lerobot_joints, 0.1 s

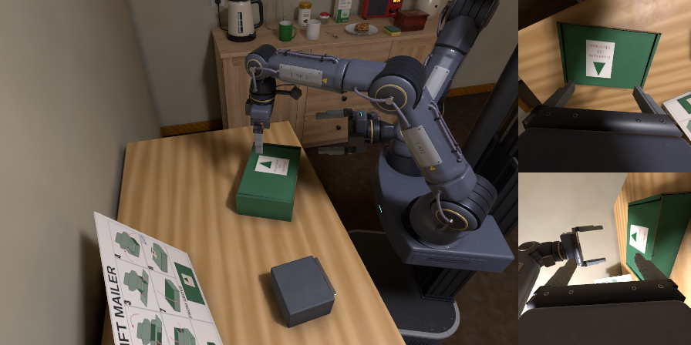R joints -88 34 -27 134 77 -63 -122, 391 8 221, 98 -5 -18, -18 1 -98, 110. L joints -34 49 -15 54 -7 87 20, 558 20 206, 0 0 -100, 6 100 0, 110. Torso joints 399. Base. Camera 473 760 758, 9 -73 -68, -99 -12 -1
{"right_j1.pos": -87.8, "right_j2.pos": 33.7, "right_j3.pos": -26.8, "right_j4.pos": 133.7, "right_j5.pos": 76.7, "right_j6.pos": -63.4, "right_j7.pos": -121.6, "right_grip.pos": 100, "left_j1.pos": -33.8, "left_j2.pos": 48.7, "left_j3.pos": -15.3, "left_j4.pos": 53.7, "left_j5.pos": -6.9, "left_j6.pos": 86.5, "left_j7.pos": 20.2, "left_grip.pos": 100, "t1.pos": 399.5, "forward.pos": 0.0, "left.pos": 0.0, "turn_left.pos": 0.0}

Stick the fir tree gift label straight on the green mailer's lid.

{"done": true}
